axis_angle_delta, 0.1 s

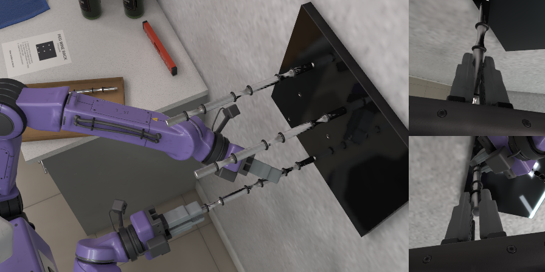R 447 2 1347, 100 0 0, 0 41 91, 13. L 626 7 1351, 71 -58 -40, 0 -57 82, 14. Camera 287 -253 2269, 24 39 -89, 89 -44 5

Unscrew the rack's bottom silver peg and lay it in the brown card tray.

right position: -0.5 0.0 -0.1; rotation: 0.20 0.70 0.68 0.6; gripper: 0.0
left position: -0.1 0.0 -0.1; rotation: 0.73 0.61 0.30 0.4; gripper: 1.3
